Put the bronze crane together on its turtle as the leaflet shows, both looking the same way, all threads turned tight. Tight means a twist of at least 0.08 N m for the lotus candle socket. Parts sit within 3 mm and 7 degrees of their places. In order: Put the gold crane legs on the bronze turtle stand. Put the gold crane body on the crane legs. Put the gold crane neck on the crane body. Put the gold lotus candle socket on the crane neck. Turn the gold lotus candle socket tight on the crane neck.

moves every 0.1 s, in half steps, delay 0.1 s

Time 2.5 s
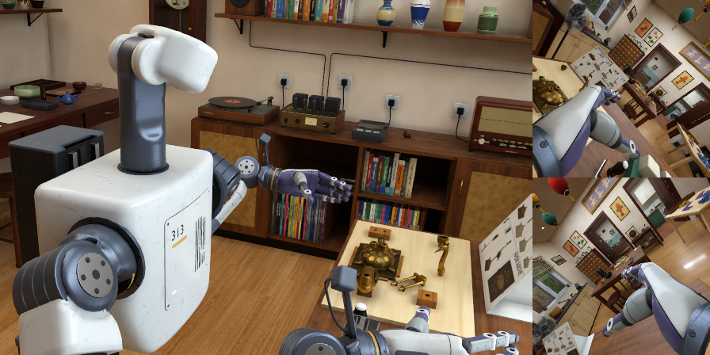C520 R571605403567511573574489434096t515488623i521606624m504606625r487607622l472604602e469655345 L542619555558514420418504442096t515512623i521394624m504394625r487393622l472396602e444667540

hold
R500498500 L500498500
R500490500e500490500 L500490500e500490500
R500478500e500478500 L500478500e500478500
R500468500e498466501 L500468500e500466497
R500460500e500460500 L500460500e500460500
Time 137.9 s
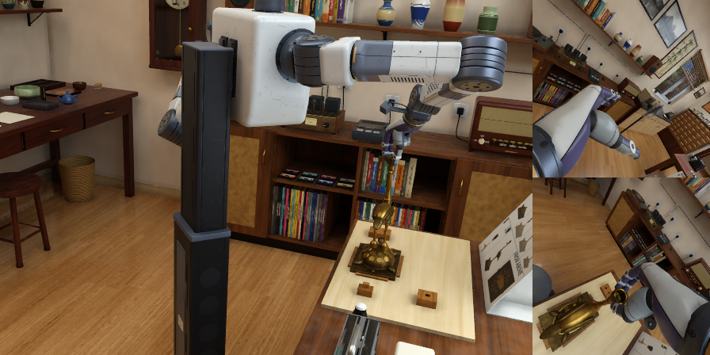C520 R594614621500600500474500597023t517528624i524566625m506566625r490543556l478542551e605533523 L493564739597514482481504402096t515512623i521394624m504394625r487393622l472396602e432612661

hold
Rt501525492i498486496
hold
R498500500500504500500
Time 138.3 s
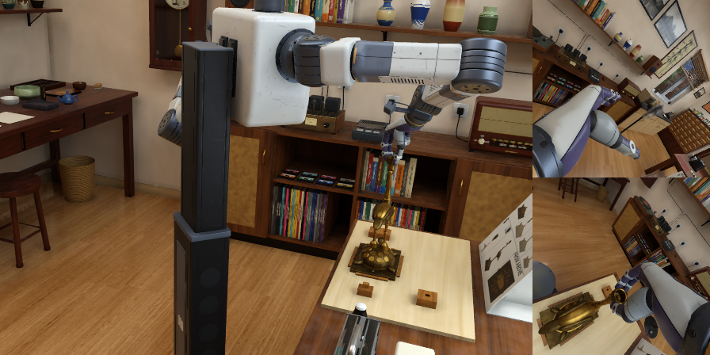C520 R594614621500600500468500595023t517528624i524566625m506566625r490543556l478542551e606534524 L493564739597514482481504402096t515512623i521394624m504394625r487393622l472396602e432612661

R500500500500520500500t501524492i498487496m500488495e498482498
R500500500500536500500e496486496
R498500500500542500500t501522493i498489497m500489496e495506488
R498498500500540500500
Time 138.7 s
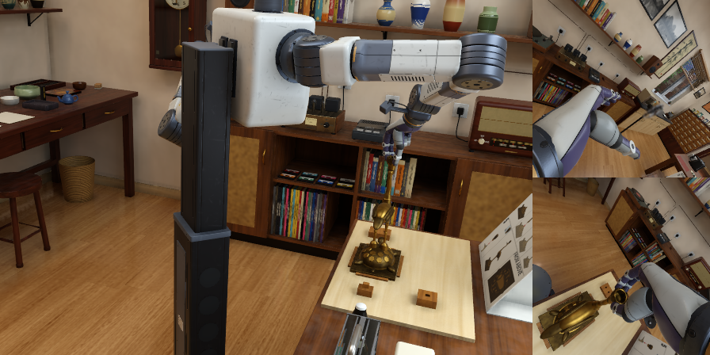C520 R594614621500600500481500598023t516528624i524565625m506566625r490543556l478542551e605532523 L493564739597514482481504402096t515512623i521394624m504394625r487393622l472396602e432612661

R500498500500538500500t504521493
R502500500500534500500i498491497
R500500500500522500500t508520494m499489496
hold
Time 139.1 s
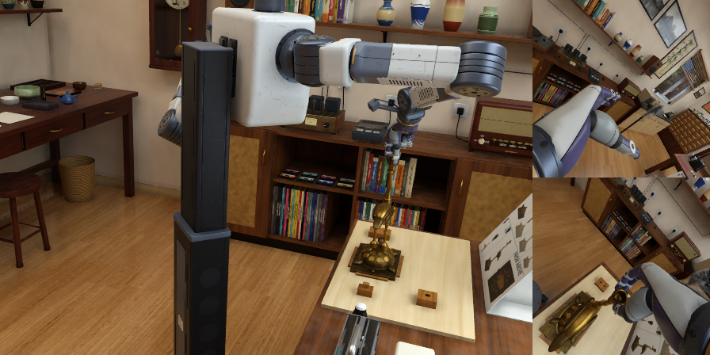C520 R594614621500600500508500600023t512528624i523564625m507567625r490543556l478542551e604536521 L493564739597514482481504402096t515512623i521394624m504394625r487393622l472396602e432612661

hold
hold
R502498500500492500500
R502498500500484500500t509521493i499491497
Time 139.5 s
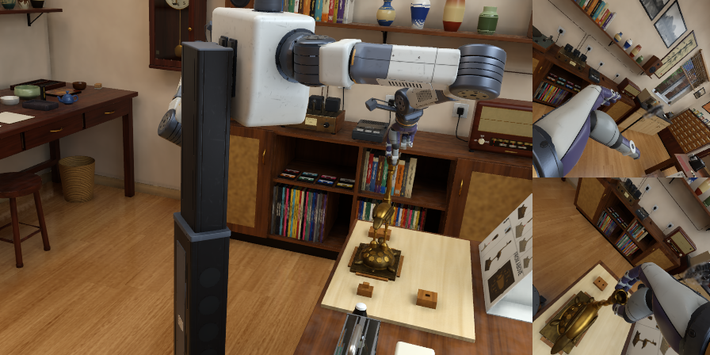C520 R594614621500600500511500599023t512528624i523564625m506567625r490543556l478542551e604537520 L493564739597514482481504402096t515512623i521394624m504394625r487393622l472396602e432612661

R500498500502480500500
R500498500500478500500
R500500500500476500500t506523492i498489496m500488495
R500500502500476500500t504524492i498488496
